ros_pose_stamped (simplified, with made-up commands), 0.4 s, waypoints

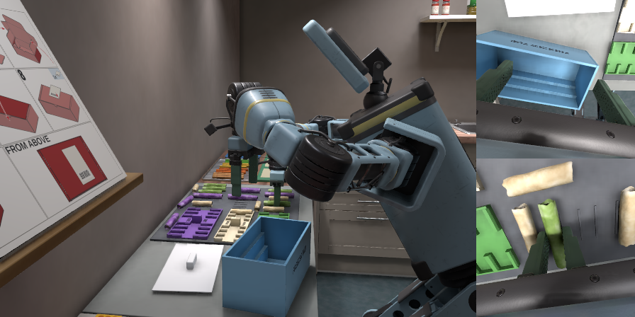R 452 -136 34, 1 0 -100, 21 -98 0, 20. L 401 357 230, 0 0 -100, 0 -100 0, 110. Base. Camera 53 1369 519, 33 -92 -21, -94 -34 0
right_pose: {position: {x: 0.4524, y: -0.1357, z: 0.0341}, orientation: {x: 0.995, y: 0.103, z: 0.004, w: 0.002}}
right_gripper: {position: 0.0201}
left_pose: {position: {x: 0.4010, y: 0.3575, z: 0.2296}, orientation: {x: 1.000, y: -0.001, z: 0.002, w: 0.002}}
left_gripper: {position: 0.1100}
base: {forward: 0.0000, left: 0.0000, turn_left: 0.000}

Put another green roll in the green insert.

right_pose: {position: {x: 0.4454, y: -0.0897, z: 0.0725}, orientation: {x: 0.995, y: 0.103, z: 0.004, w: 0.002}}
right_gripper: {position: 0.0200}
left_pose: {position: {x: 0.4008, y: 0.3575, z: 0.2297}, orientation: {x: 1.000, y: -0.001, z: 0.002, w: 0.002}}
base: {forward: -0.0002, left: 0.0001, turn_left: 0.000}
